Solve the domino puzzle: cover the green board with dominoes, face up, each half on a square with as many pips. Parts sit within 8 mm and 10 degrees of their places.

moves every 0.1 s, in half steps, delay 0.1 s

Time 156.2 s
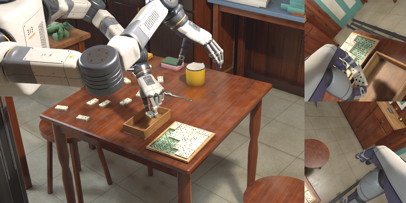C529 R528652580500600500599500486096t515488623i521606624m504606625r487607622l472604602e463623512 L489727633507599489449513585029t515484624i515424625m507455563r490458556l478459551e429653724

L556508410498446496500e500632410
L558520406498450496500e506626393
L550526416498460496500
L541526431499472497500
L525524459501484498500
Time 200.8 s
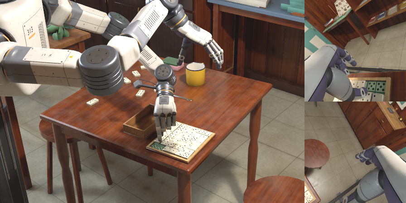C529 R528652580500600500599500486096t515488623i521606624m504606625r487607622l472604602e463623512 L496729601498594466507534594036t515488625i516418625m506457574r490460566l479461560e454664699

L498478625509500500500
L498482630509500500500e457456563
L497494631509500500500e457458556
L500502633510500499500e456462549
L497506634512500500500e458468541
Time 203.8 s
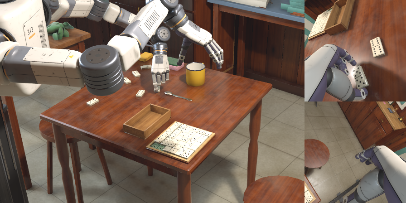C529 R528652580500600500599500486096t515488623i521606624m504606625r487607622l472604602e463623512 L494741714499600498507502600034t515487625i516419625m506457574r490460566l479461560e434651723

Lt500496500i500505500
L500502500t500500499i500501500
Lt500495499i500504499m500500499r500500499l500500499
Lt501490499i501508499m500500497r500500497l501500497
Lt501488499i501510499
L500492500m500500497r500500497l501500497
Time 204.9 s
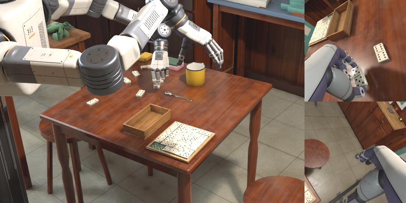C529 R528652580500600500599500486096t515488623i521606624m504606625r487607622l472604602e463623512 L494734710500600499516501599029t515484625i515424626m506456568r491460560l479461554e433647724

L499480396502560501500t501489498i502511498m500500497r499499497l500499498e533498482
L499488389502562501500m500500497e543510474
L499492389501562498500e546516468
L499488389501562498500t501488498m500499498r500499499l500499499e549514463
L498486391501562498500
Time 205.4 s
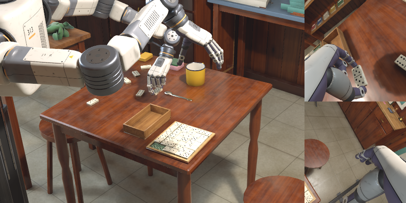C529 R528652580500600500599500486096t515488623i521606624m504606625r487607622l472604602e463623512 L493729681501600501567499574029t515484624i516424625m506456563r490459557l479460552e443648718

L497490388501562498500r500498499l500499499
L497496388501562498500
L499500389501562498500
L499500389501562498500e563516425
L498500386501562498500e563514416
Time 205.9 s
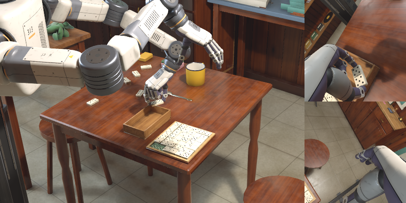C529 R528652580500600500599500486096t515488623i521606624m504606625r487607622l472604602e463623512 L493728656503600501594497534029t515483624i516423625m506455563r490458556l478459551e454652707

L497498388501562498500e559512412
L497498388499564497500e553514406
L499500389499562497500e549508401
L499500389499562497500
L498504391499558497500
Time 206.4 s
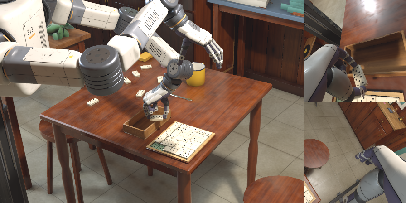C529 R528652580500600500599500486096t515488623i521606624m504606625r487607622l472604602e463623512 L493728625505600498596494474029t515483624i516423625m506455563r490458556l478459551e471656679

L497512392499552497500
L497518400499542497500
L499520417499530497500
L499520444498516499500
L499522474
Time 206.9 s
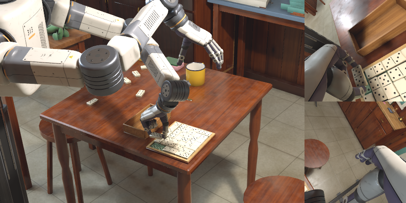C529 R528652580500600500599500486096t515488623i521606624m504606625r487607622l472604602e463623512 L492731603506600496583493445029t515483624i516423625m506455563r490457556l478459551e475658658

L499518493
hold
hold
hold
L500510500
L502518501
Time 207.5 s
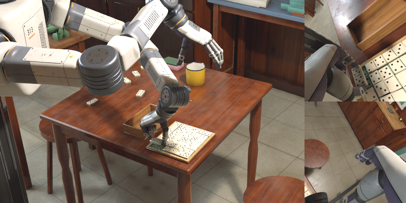C529 R528652580500600500599500486096t515488623i521606624m504606625r487607622l472604602e463623512 L492734601506600496583493444029t515483624i516423625m506455563r490457556l478459551e475660654

L502520501
L503512499t501491499i500509499
L500508500t500497500i500503500
Lt500501500i500499500
Lt500503500i501497500
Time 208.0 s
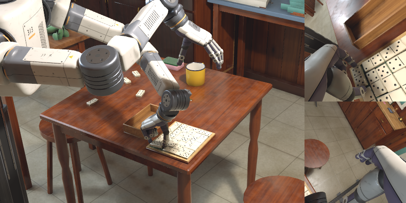C529 R528652580500600500599500486096t515488623i521606624m504606625r487607622l472604602e463623512 L493738601506600495583493444030t515484624i515423625m506455563r490457556l478459551e474662653

L500500500t500505500i500495500
Lt500506500i500494500m500501505r500500503l500500503
Lt500504500i499497500m500502507r500501504l500501503
Lt500501500m500501509r500502507l501502506
L500498500m500500506r500501504l500501503
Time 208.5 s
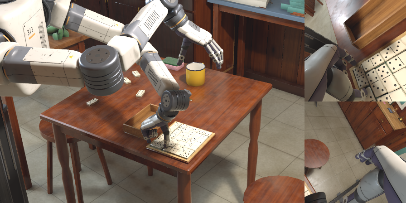C529 R528652580500600500599500486096t515488623i521606624m504606625r487607622l472604602e463623512 L493738601506600495583493444038t515490624i515417626m506457567r490458559l478459553e474662653

L500496500m500499504r500499503l500500503
L500488500r500500502l500500502
L500478500m500500502
L509470500502494501500r500500502
L524466502502482501500r500500502l501500501e510478499
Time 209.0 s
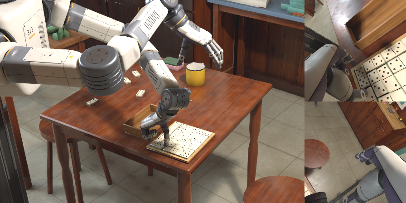C529 R528652580500600500599500486096t515488623i521606624m504606625r487607622l472604602e463623512 L493736601506600495583493444038t515490624i515417626m506456574r490459564l478460558e474661654

L543458501502472504500r500501501
L561448502502466504500r500501501
L570438503502466505500l500501501
L573436505502466505500
L571436504502468505500
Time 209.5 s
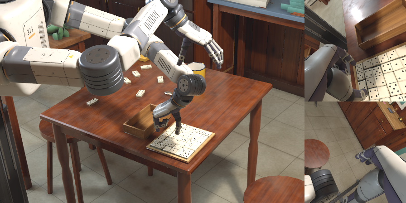C529 R528652580500600500599500486096t515488623i521606624m504606625r487607622l472604602e463623512 L504724602504600498593496465038t515490624i515417626m506457575r490460566l479461559e477654651

L571436504501468503500
L565442503501470503500
L554452503501476503500
L534470501502484501500
hold
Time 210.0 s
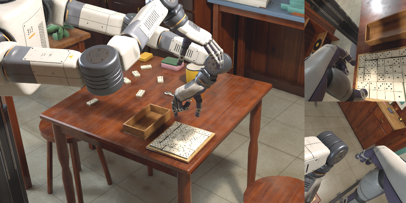C529 R528652580500600500599500486096t515488623i521606624m504606625r487607622l472604602e463623512 L520709603500600499599500490038t515490624i515417626m506457575r490460566l479461560e479645638

hold
hold
hold
hold
L500500500
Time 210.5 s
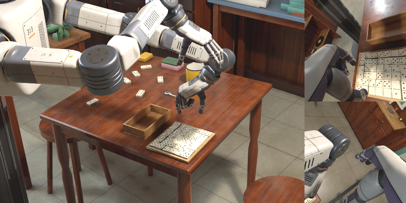C529 R528652580500600500599500486096t515488623i521606624m504606625r487607622l472604602e463623512 L522708603500600500600500493038t515490624i515417626m506457575r490460566l479461560e479644636

hold
hold
hold
hold
hold
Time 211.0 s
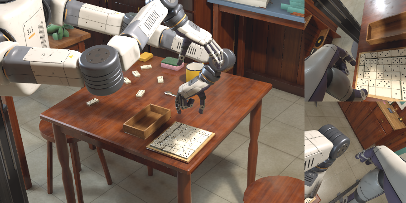C529 R528652580500600500599500486096t515488623i521606624m504606625r487607622l472604602e463623512 L522708603500600500600500493038t515490624i515417626m506457575r490460566l479461560e479644636

hold
hold
hold
hold
hold
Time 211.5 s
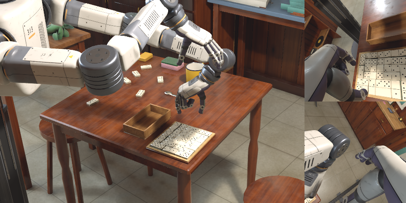C529 R528652580500600500599500486096t515488623i521606624m504606625r487607622l472604602e463623512 L522708603500600500600500493038t515490624i515417626m506457575r490460566l479461560e479644636

done
